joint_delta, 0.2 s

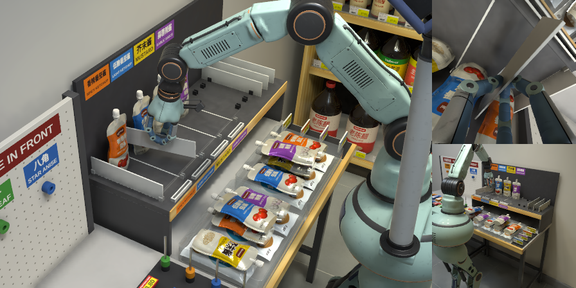R joints -17 35 82 -7 48 -79, 587 165 267, 17 -1 -99, -16 99 -4, 0, tips 0 -9 146, 4 5 146, -5 5 145. Torso joints 305. Base. Camera -100 1261 1214, 34 -72 -60, -89 -46 4

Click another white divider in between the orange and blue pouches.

R504524456503514493543t500531477i466479462m534479465 B500500500
